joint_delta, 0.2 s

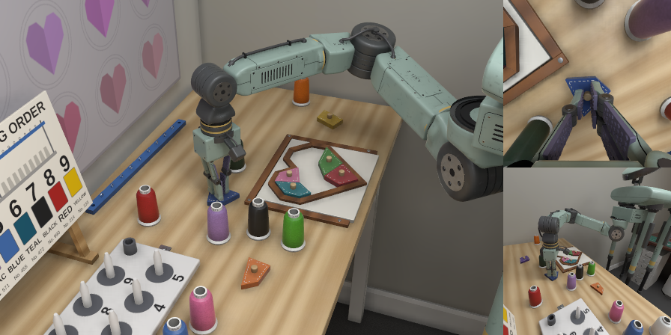R joints 36 102 -87 102 102 -91 86, 705 138 31, 0 0 -100, 33 94 0, 10. Torso joints 570. Base. Camera 41 964 829, 47 -67 -58, -83 -56 -2

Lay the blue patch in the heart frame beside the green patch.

R500504511496506490474490 B500500500
